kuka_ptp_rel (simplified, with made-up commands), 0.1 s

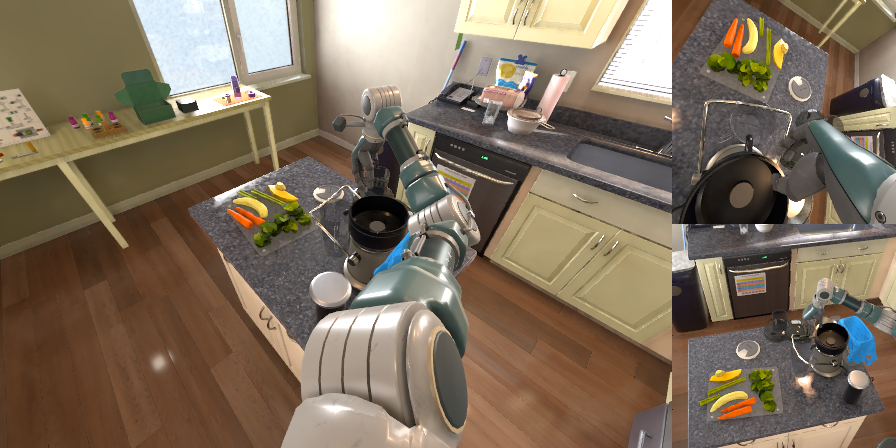R joints -36 64 78 69 53 -102 -3, 170 -734 293, -27 31 -91, 57 -71 -41, 26, tips 15 26 124, 24 67 125, 6 67 126, -10 40 66, -21 39 60. Torso joints 914. Base. Head -74 42. Camera 74 -88 728, 20 -71 -68, -96 -28 0

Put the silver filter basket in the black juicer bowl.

SET_base({forward -5.2, left -2.4, turn_left 0.41})
